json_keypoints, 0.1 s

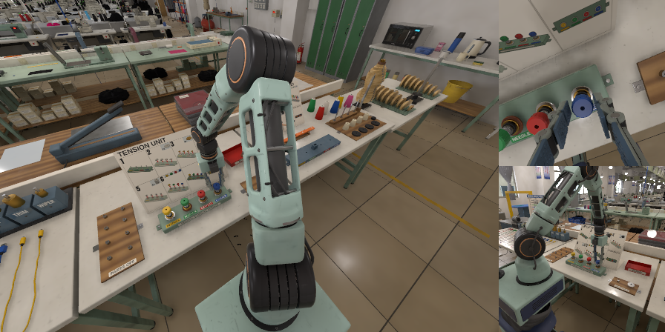R 486 -66 100, 1 -1 -100, -15 -99 1, 39. Base. Camera -13 89 726, 58 -39 -71, -56 -83 0
{"arm": {"points": [484.6, -65.4, 220.2, 490.1, -37.2, 100.1, 481.1, -95.3, 100.4]}, "base": [0.0, 0.0, 0.000]}

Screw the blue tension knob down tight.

{"arm": {"points": [484.3, -66.0, 220.2, 475.4, -38.6, 100.1, 495.7, -93.8, 100.4]}, "base": [0.0, 0.1, 0.000]}
